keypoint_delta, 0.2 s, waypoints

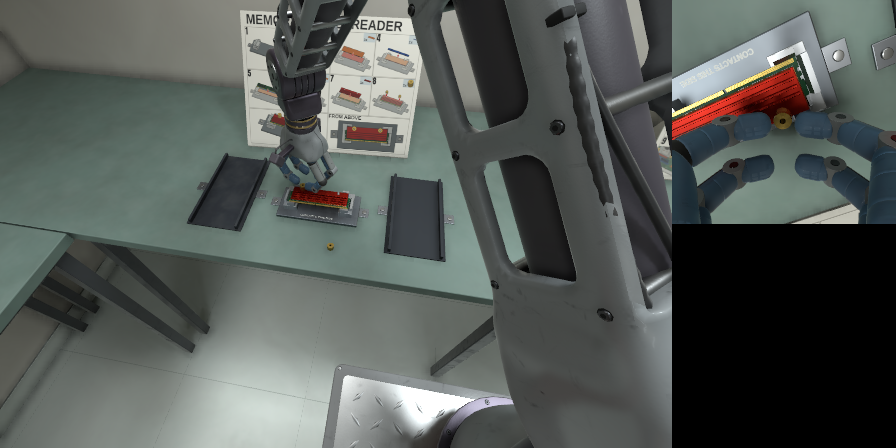R -64 506 484, 0 100 0, -85 0 53, 16, tips 18 -16 131, 18 16 130, -18 16 131, -18 -16 131. Camera 546, 0 81 59, 100 0 0

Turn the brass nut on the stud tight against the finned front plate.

R492500502501500518499500482t500499501i500500500m500500499r500500499
